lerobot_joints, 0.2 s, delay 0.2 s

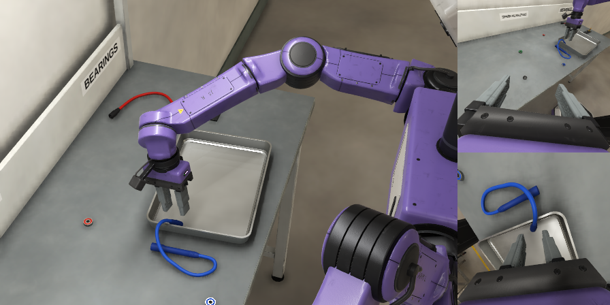R joints 98 5 57 53 101 90 -68, 581 -37 914, -18 8 -98, 97 -17 -19, 35. L joints 157 24 -65 111 95 -100 60, 356 498 1067, 63 -57 -53, -69 -72 -4, 94. Torso joints 776. Base. Camera 228 862 1985, 18 -71 -68, -96 -27 2
{"right_j1.pos": 98.4, "right_j2.pos": 4.6, "right_j3.pos": 57.3, "right_j4.pos": 52.9, "right_j5.pos": 101.1, "right_j6.pos": 90.2, "right_j7.pos": -68.4, "right_grip.pos": 37, "left_j1.pos": 157.1, "left_j2.pos": 24.1, "left_j3.pos": -65.2, "left_j4.pos": 111.5, "left_j5.pos": 94.5, "left_j6.pos": -100.4, "left_j7.pos": 60.1, "left_grip.pos": 100, "t1.pos": 775.6, "forward.pos": 0.0, "left.pos": 0.0, "turn_left.pos": 0.0}

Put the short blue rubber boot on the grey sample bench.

{"right_j1.pos": 97.2, "right_j2.pos": 2.4, "right_j3.pos": 56.4, "right_j4.pos": 48.2, "right_j5.pos": 101.1, "right_j6.pos": 93.9, "right_j7.pos": -75.3, "right_grip.pos": 37, "left_j1.pos": 157.1, "left_j2.pos": 24.1, "left_j3.pos": -65.1, "left_j4.pos": 111.5, "left_j5.pos": 94.5, "left_j6.pos": -100.4, "left_j7.pos": 60.1, "left_grip.pos": 100, "t1.pos": 775.6, "forward.pos": 0.0, "left.pos": 0.0, "turn_left.pos": 0.0}
